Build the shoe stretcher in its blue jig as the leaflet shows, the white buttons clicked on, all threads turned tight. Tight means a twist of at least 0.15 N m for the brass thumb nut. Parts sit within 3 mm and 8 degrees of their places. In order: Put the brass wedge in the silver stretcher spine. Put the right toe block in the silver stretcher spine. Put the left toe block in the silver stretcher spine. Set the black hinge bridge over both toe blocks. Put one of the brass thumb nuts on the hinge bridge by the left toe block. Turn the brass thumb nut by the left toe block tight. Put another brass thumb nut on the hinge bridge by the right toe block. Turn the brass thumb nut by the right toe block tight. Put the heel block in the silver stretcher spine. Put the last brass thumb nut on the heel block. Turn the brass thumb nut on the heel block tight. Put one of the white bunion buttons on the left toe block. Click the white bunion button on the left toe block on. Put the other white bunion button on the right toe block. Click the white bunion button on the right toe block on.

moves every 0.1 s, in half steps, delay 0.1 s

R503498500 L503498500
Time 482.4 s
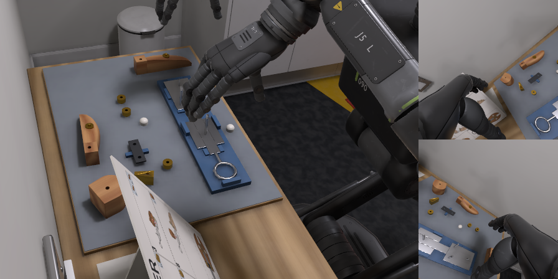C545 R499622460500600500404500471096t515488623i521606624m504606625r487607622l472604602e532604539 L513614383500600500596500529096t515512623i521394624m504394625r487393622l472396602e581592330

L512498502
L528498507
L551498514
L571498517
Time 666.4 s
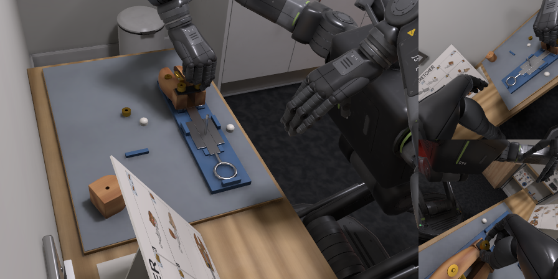C545 R506660454500600502568501427008t515530624i515563625m506543574r490540566l478539559e520632534 L557630396500600500596500529096t515512623i521394624m504394625r487393622l472396602e580604328

R502498501500592500500t501506499m500500497r500500497
R502498501500598500500t502507498i501493498m500500497r500500497l501501498
R502498501500602500500t502508498i501492498m500500497l501501498
R503498500499604502500t502509497i501490497m500500497r500500497l500501498
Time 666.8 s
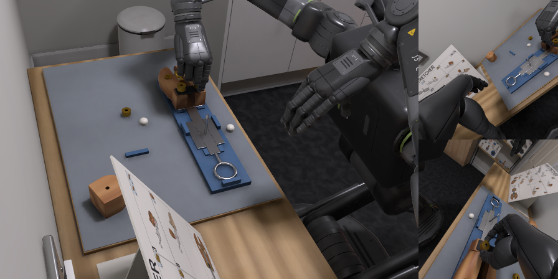C545 R506660454501600502520502402007t514531624i516562626m506543570r490540562l479539556e528632544 L557630396500600500596500529096t515512623i521394624m504394625r487393622l472396602e580604328

R503498500499604502500t502510498i501489497m500500497l500500498
R503496500500602500500t502510497m500500497r500501497l500500498
R503496500500596500500t503510497m500500497l500501498
R503496500502588501500m500500497r500501498
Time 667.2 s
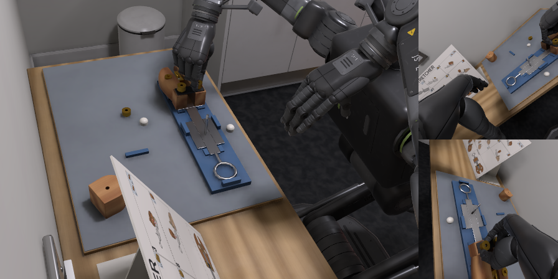C545 R506660454502600501455502411007t514531624i516562625m506544566r490541559l479540553e533630549 L557630396500600500596500529096t515512623i521394624m504394625r487393622l472396602e580604328

R504498498500570503500
R503498497500552500500m500501498r500501498l500501499
R501496498500530500500
hold
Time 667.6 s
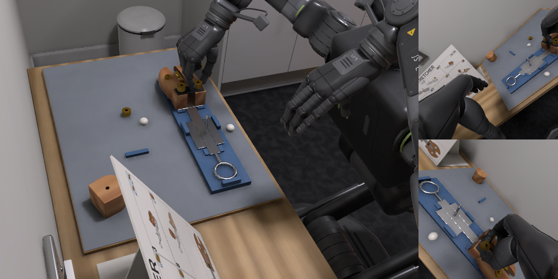C545 R506660454502600500419501442007t514531624i515562625m506544563r490542557l478541552e532626547 L557630396500600500596500529096t515512623i521394624m504394625r487393622l472396602e580604328

hold
Rt504508498i501494498r500501500
Rt503505499i500497499m500500501r500501501
R504496498500506500500t504509498i501493498m500500502r500500502l501499501
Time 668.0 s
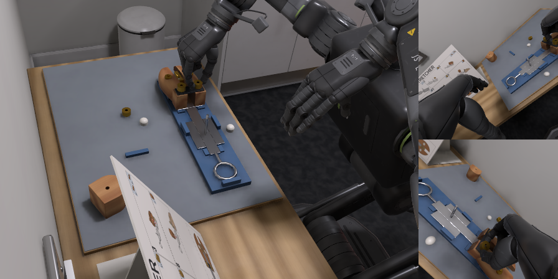C545 R505660454502600500416501446008t514530624i516561625m506545562r490542556l478542551e531625546 L557630396500600500596500529096t515512623i521394624m504394625r487393622l472396602e580604328

R504496498500516500500t504514496i502488496r500500501
R504498498502526501500
R503498497502530501500t504517495i503484495m500500499r499500499l500501499
R503496497500530500500t504520493i503482493
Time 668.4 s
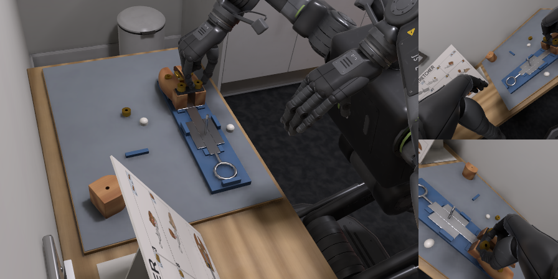C545 R506660454502600500411502454007t515531624i516561625m506544564r490543557l479541552e530624544 L557630396500600500596500529096t515512623i521394624m504394625r487393622l472396602e580604328

R503496497500530500500t504523492i503479492r500501499
R503496497500530500500t505526490i503477490e491476477
R501496498500530500500t506528488i504474488m500501500
R503496500500530500500t507529488i505473488r500500499
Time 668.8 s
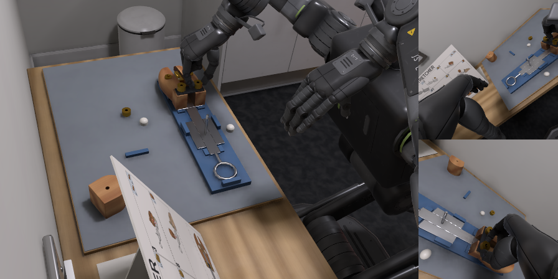C545 R506660454502600499404502472006t513531624i515560625m506544563r490543556l478542551e528621540 L557630396500600500596500529096t515512623i521394624m504394625r487393622l472396602e580604328

R503498500502530501500
R503496497502530501500i503473487
R503496497500530500500
R501496498500530500500t509529488
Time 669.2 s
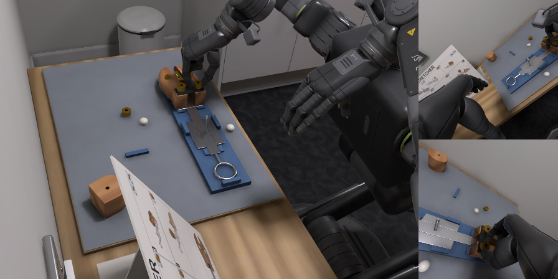C545 R506660454501600499400501491006t513532624i517560625m506545563r490543556l478542551e527618536 L557630396500600500596500529096t515512623i521394624m504394625r487393622l472396602e580604328

R503496500500530500500
R503496500500530500500
R501496498500530500500
R501496498500530500500e496476471
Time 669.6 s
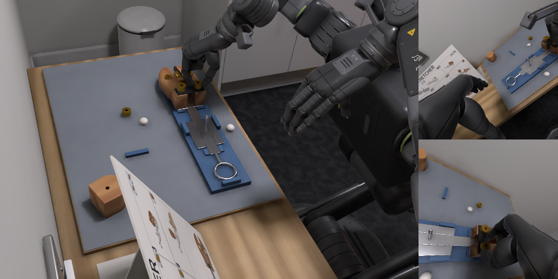C545 R506660454501600498401501510006t514532624i516560625m506545563r490543556l478542551e525615531 L557630396500600500596500529096t515512623i521394624m504394625r487393622l472396602e580604328

R503496497500530500500t507527489i504477490e504460473
R504496498500530500500t508529487i505474488e510454472
R503496497500530500500e511454470
R501498496500530500500i501472487
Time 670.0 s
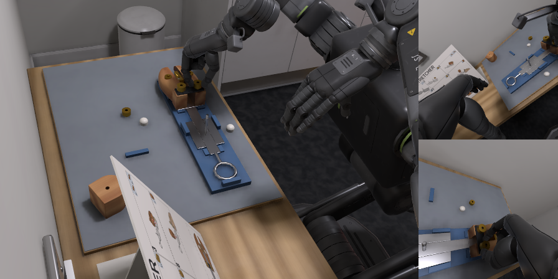C545 R506660454501600498404501530005t514533623i521560625m506545563r490543556l478542551e525609526 L557630396500600500596500529096t515512623i521394624m504394625r487393622l472396602e580604328

R501496498500530500500i503473488e506468471
R503496500500530500500e510464469
R503496500500530500500
R501498498501530498500e504476470
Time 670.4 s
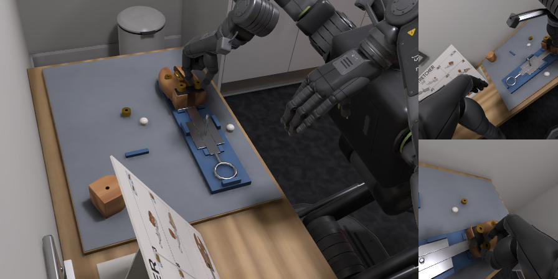C545 R506660454501600498412501548005t514533623i516561625m506545563r490543556l478542551e526602521 L557630396500600500596500529096t515512623i521394624m504394625r487393622l472396602e580604328

R501496498501530498500
R501496498500530500500e503480471
R501498498500530500500t510528488i504473487e507476472
R503496500500530500500e510472472
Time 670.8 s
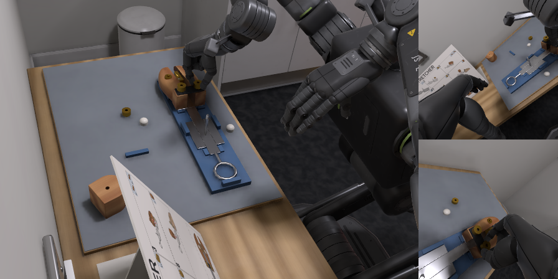C545 R506660454500600498423501564005t513533623i517561625m506545563r490543556l478542551e527599516 L557630396500600500596500529096t515512623i521394624m504394625r487393622l472396602e580604328

R503496500500530500500
R503496500500530500500
R503498500500530500500
R503498500500526500500
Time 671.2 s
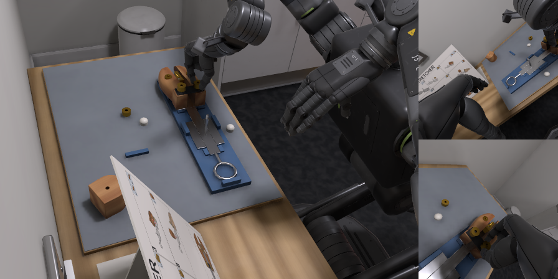C545 R506660454500600498437501577005t514533623i516561625m506545563r490543556l478542551e528595511 L557630396500600500596500529096t515512623i521394624m504394625r487393622l472396602e580604328

R503498500500520500500e504490485
R503496500500514500500
R503496500500510500500e509486489
R503498500500510500500e507488488
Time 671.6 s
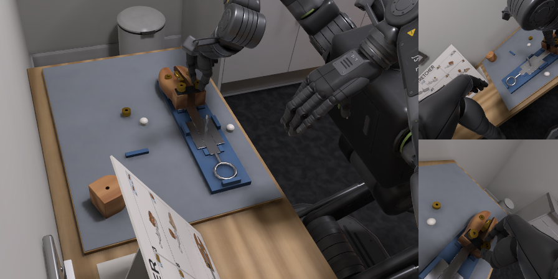C545 R506660454499600498448501585005t514533623i516561625m506545563r490543556l478542551e529593508 L557630396500600500596500529096t515512623i521394624m504394625r487393622l472396602e580604328

R503498500500510500500e507488488
R503498500498512499500e505492491
R503496500498510499500t511528487i505474488
R503496500500510500500
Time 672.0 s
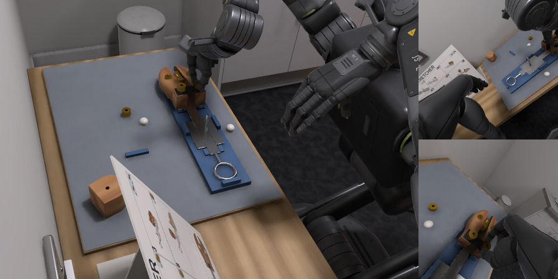C545 R506660454499600498453501588005t514533623i516561625m506545563r490543556l478542551e530591506 L557630396500600500596500529096t515512623i521394624m504394625r487393622l472396602e580604328

R503498500500510500500
R503498500500512500500
R503498500500512500500
R503496500500512500500
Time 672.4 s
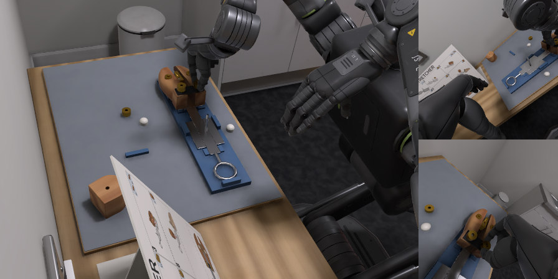C545 R506660454499600498459501591005t515533623i516561625m506545563r490543556l478542551e530591505 L557630396500600500596500529096t515512623i521394624m504394625r487393622l472396602e580604328

R503498500500500500500
hold
hold
hold
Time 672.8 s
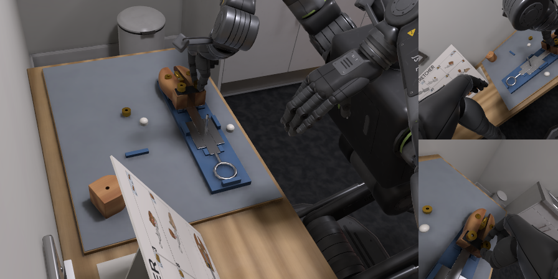C545 R506660454499600499460501592005t515533623i516561625m506545563r490543556l478542551e530591505 L557630396500600500596500529096t515512623i521394624m504394625r487393622l472396602e580604328

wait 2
R502498501500506500500
R502498501500512500500
R503498500500518500500
R503498500500520500500
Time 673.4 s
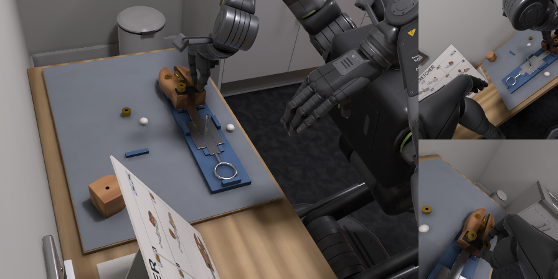C545 R506660454499600499463501593005t515533623i516561625m506545563r490543556l478542551e530591504 L557630396500600500596500529096t515512623i521394624m504394625r487393622l472396602e580604328

R503498500500516500500
hold
hold
R502498501500500500500
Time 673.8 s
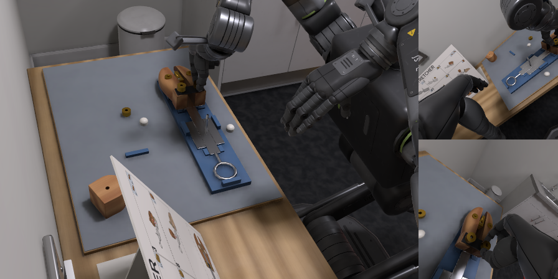C545 R506660454499600499471501596005t515533623i516561625m506545563r490543556l478542551e529591503 L557630396500600500596500529096t515512623i521394624m504394625r487393622l472396602e580604328

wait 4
Rt510525490i504476489
Rt505512496i501489496
R503498500t500499500i501500500
Ri500501500
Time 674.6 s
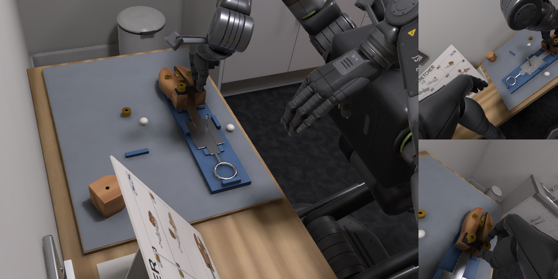C545 R506660454499600499471501596006t515532623i515561625m506545563r490543556l478542551e529591503 L557630396500600500596500529096t515512623i521394624m504394625r487393622l472396602e580604328

R503494500t501499500i500501500
R503488500t501498500i500501500
R502480501t501497500i500503500
R502476501
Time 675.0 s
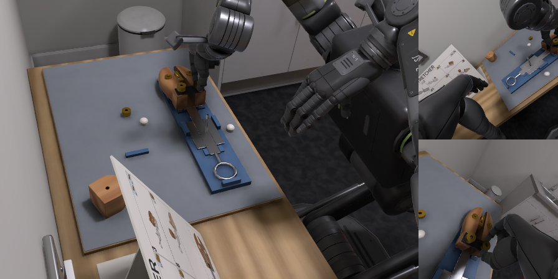C545 R506660454499600499471501596010t515530624i516564625m506545563r490543556l478542551e530591503 L557630396500600500596500529096t515512623i521394624m504394625r487393622l472396602e580604328

R502474501t500498500m500500501r500500501
R502478501m500499505r500499502l500499501
R502484501t500499501i499500500m500498507r500498506l501498505
Rm500498505r500499504l500498504
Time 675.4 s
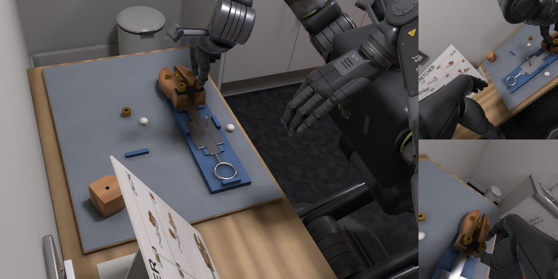C545 R506655454499600499471501596013t515528623i516567625m506545565r490543557l478542551e531590504 L557630396500600500596500529096t515512623i521394624m504394625r487393622l472396602e580604328

Rm500499504r500497504l500499506
Rm500499503r500498504l500499504
Rm500500502l501500503
R500494497500496500500t500495500i500505500m500500502
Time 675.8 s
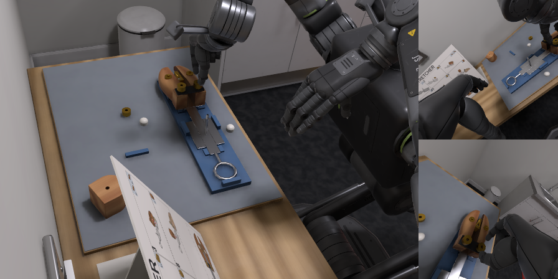C545 R506655454499600499471501596013t515527624i515567625m507542571r490539563l478539558e531589504 L557630396500600500596500529096t515512623i521394624m504394625r487393622l472396602e580604328

R496484489500492500500t500489500i500511500m500501502r500501501l500500501
R488480474500480500500t500484500i500515500r500501501
R474484453500462500500t500483500i500517500r500501501
R462496430500444500500t500485500i500515500
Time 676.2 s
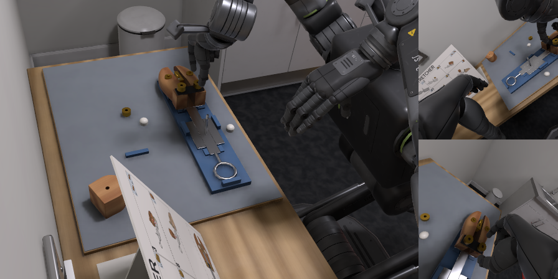C545 R505653452499600499466501594029t515517625i515578626m507543574r490540565l478539559e531589502 L557630396500600500596500529096t515512623i521394624m504394625r487393622l472396602e580604328

R451504408500428500500e481514454
R443508396500420500500e480518452
R441508392500414503500e479522457
R441510392499414502500e476528463
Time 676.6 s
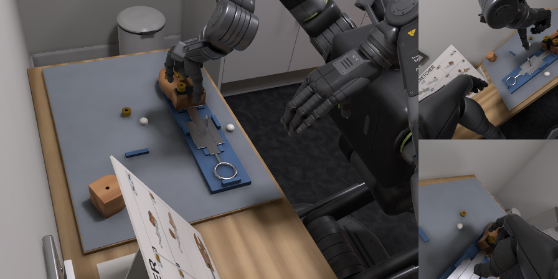C545 R496653436501600499430501572051t515502625i515592626m507543574r490540566l478539559e528592494 L557630396500600500596500529096t515512623i521394624m504394625r487393622l472396602e580604328

R443508393499414502500
R441508392499414502500
R441508392497414503500
R441510395497416503500e471546466
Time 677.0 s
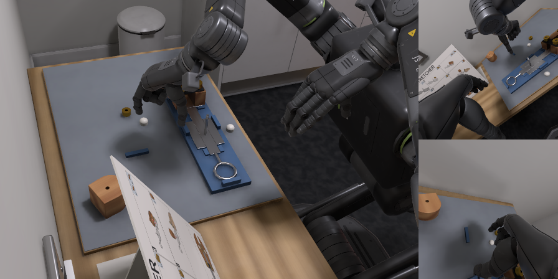C545 R485655415501600500403501524051t515502625i515592626m507543574r490540566l478539559e523598487 L557630396500600500596500529096t515512623i521394624m504394625r487393622l472396602e580604328

R441508395497416503500e472552462
R444508402499420502500e476554457
R450508410499428502500
R456508425497438503500
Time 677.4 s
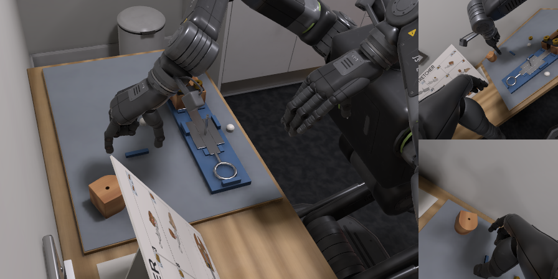C545 R474657395501600501404501471051t515502625i515592626m507543574r490540566l478539559e518607479 L557630396500600500596500529096t515512623i521394624m504394625r487393622l472396602e580604328

R467508436496448502500
R474510456496462502500
R484514472497476500500
R491514485499488502500
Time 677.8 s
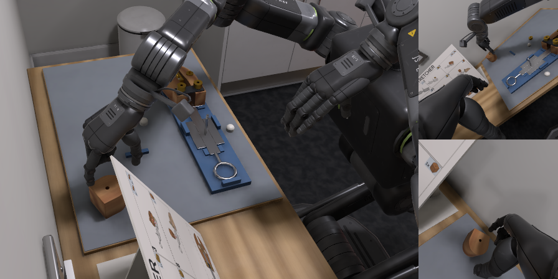C545 R467659382500600501421501439051t515502625i515592626m507543574r490540566l478539560e516616471 L557630396500600500596500529096t515512623i521394624m504394625r487393622l472396602e580603328

hold
hold
hold
hold
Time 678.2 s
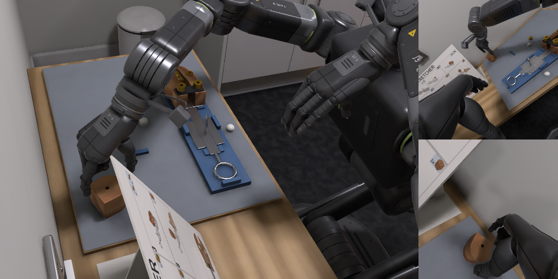C545 R466661380500600500424500435051t515502625i515592626m507543574r490540566l478539560e516619469 L557630396500600500596500529096t515512623i521394624m504394625r487393622l472396602e580603328

hold
hold
R501496506
hold
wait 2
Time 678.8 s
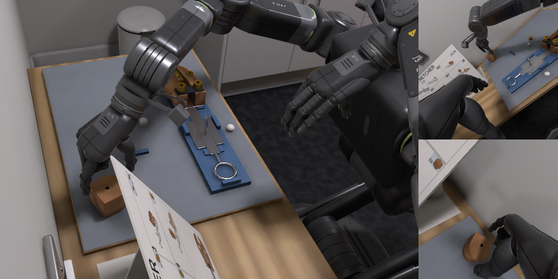C545 R466661381500600500424500435051t515502625i515592626m507543574r490540566l478539559e515619469 L557630396500600500596500529096t515512623i521394624m504394625r487393622l472396602e580603328

R502508501500498500500
R502518501
R502528501500498500500
R500528503
R502524504
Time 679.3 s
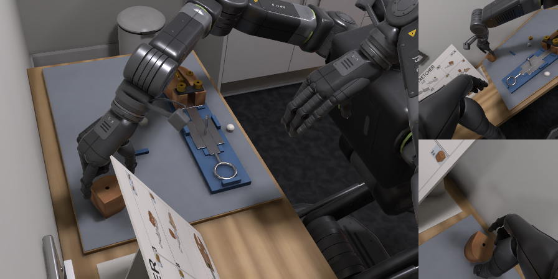C545 R466664380500600500424500434051t515502625i515592626m507543574r490540566l478539560e515620469 L557630396500600500596500529096t515512623i521394624m504394625r487393622l472396602e580603328

R503518503
hold
hold
hold
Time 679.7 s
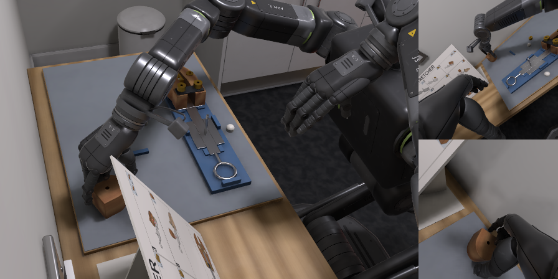C545 R466669380500600500425500434051t515502625i515592626m507543574r490540566l478539560e514622470 L557630396500600500596500529096t515512623i521394624m504394625r487393622l472396602e580603328

Rt500502500i500498500
Rt500504500i500496500
Ri500496500
Rt500504500i500496500
Rt500504500i500496500
Ri500496500
Rt500503500i500496500
Rt500503500i500496500
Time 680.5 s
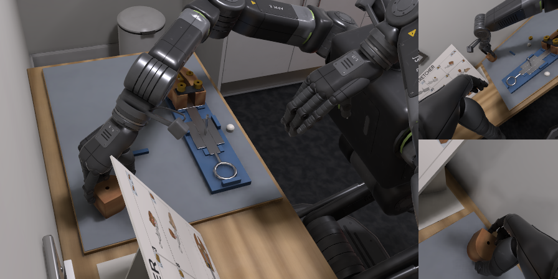C545 R466668380500600500425500434041t515508625i515585626m507543574r490540566l478539560e514622470 L557630396500600500596500529096t515512623i521394624m504394625r487393622l472396602e580603328

Rt500503500i500496500
Rt500503500i500495500
Rt500503500i500501500
Rt500502500i500497500
Rt501508499i501491499m500500498r500500498l501500498
Rt501514499i501484498m500500497r500500497
Rt501515499i501484498m500500497l501500497
R505486507499504502500t501517498i501483498m500500497r500500497e503486503
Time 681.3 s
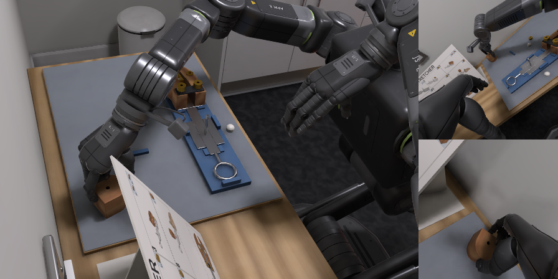C545 R466668380500600500425500434035t515512624i515580625m507543572r490540564l479539558e514622470 L557630396500600500596500529096t515512623i521394624m504394625r487393622l472396602e580603328

R510474510499510502500m500500497r500500497l501500498
R521466522500522500500m500500497l500500498
R531468531500536500500m500500497r500500497l500500498
R543470543500548500500
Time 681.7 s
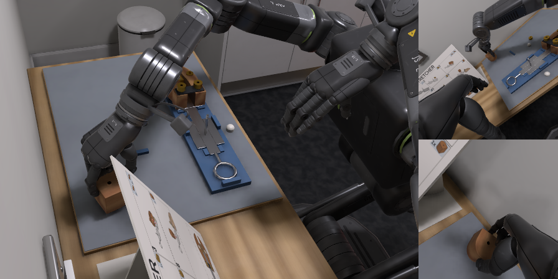C545 R467665382499600500421500439034t515512624i515580625m507543568r491540561l479539555e515618471 L557630396500600500596500529096t515512623i521394624m504394625r487393622l472396602e580604328

R550472546500556500500m500500497r499501497l500501498e522444518
R553472552500562500500e525444513
R553474552501564498500e529446506
R555474553501564498500t500516498m500501498r500501499l500501498
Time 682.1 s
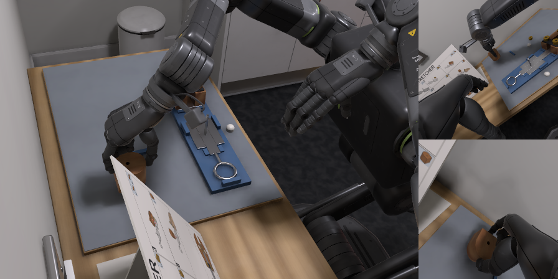C545 R476660390499600500405499470034t515512624i515580625m507543565r490541558l479540553e518608476 L557630396500600500596500529096t515512623i521394624m504394625r487393622l472396602e580603328

R555472553501564498500
R555474553501564498500
R553474552501564498500m500501500r500501499l500501500
R555474550501562498500e528466492
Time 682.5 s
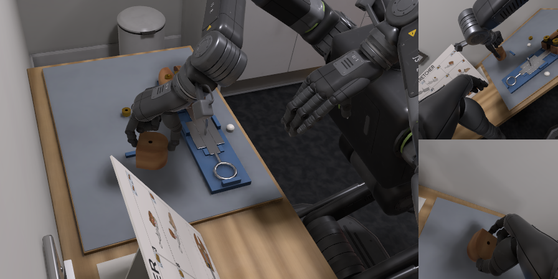C545 R485656400499600500401499511035t515512624i515580625m507544563r490542557l478541551e523600476 L557630396500600500596500529096t515512623i521394624m504394625r487393622l472396602e580603328

R556474551501564498500e528468492
R555472553501564498500e526470493
R556474551500564497500e521476497
R553474552500562497500e520478498
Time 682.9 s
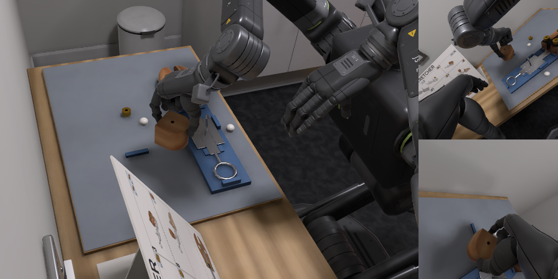C545 R495651410499600500414500550035t515512624i515580625m507545563r490542556l478542551e528594475 L557630396500600500596500529096t515512623i521394624m504394625r487393622l472396602e580604328

R553476552501562498500
R550476549501558498500e522478502
R547478544501552498500e531468500
R540482536500544497500e530470501
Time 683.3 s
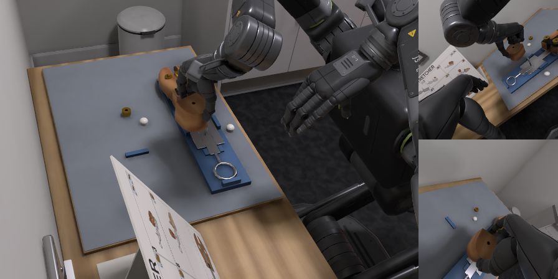C545 R504647419499600499440500580035t515512624i515580625m507545563r490542556l478542551e532589476 L557630396500600500596500529096t515512623i521394624m504394625r487393622l472396602e580604328

R534488531501538498500
R523500522500526500500
R514508514500516500500
R506506508498508499500
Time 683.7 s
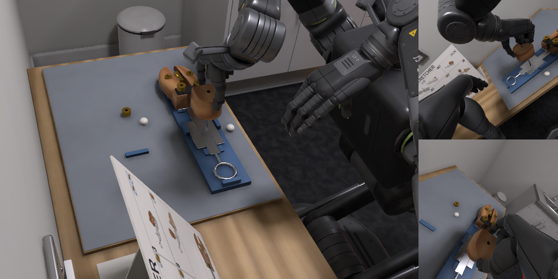C545 R511645425499600500462500592035t515512624i515580625m507545563r490542556l478542551e536585477 L557630396500600500596500529096t515512623i521394624m504394625r487393622l472396602e580604328

R505502504
hold
hold
hold
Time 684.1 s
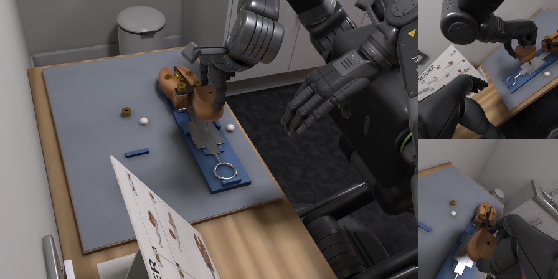C545 R511646426499600499465501594035t515512624i515580625m507545563r490542556l478542551e536585477 L557630396500600500596500529096t515512623i521394624m504394625r487393622l472396602e580604328

R500500503501498498500
R500502503
R500506503501498498500
R500508503501498498500
R500510503
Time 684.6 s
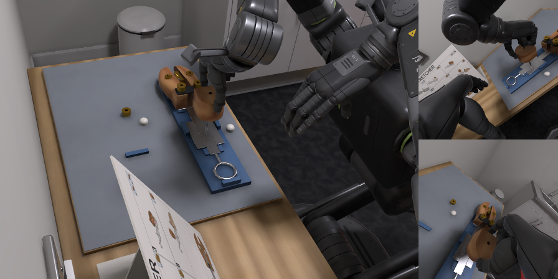C545 R511647426500600500464500593035t515512624i515580625m507545563r490542556l478542551e536586477 L557630396500600500596500529096t515512623i521394624m504394625r487393622l472396602e580604328

R502508501
R502504501
hold
hold
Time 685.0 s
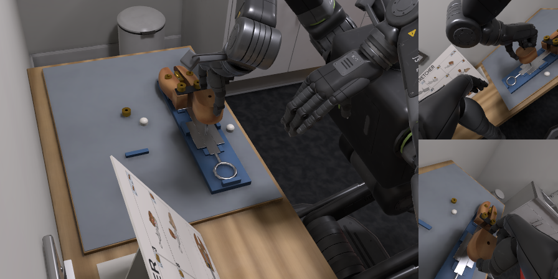C545 R511649426501600501464500593035t515512624i515580625m507545563r490542556l478542551e535586477 L557630396500600500596500529096t515512623i521394624m504394625r487393622l472396602e580604328

hold
R502500504500498500500
hold
R500504503
R500508503
R502512501
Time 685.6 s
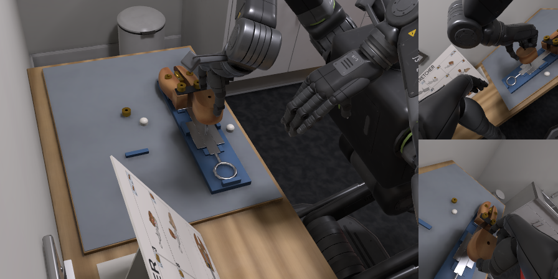C545 R511649426501600501463500593035t515512624i515580625m507545563r490542556l478542551e535587477 L557630396500600500596500529096t515512623i521394624m504394625r487393622l472396602e580604328

R503512503
R503510503
R502510504
R500510503
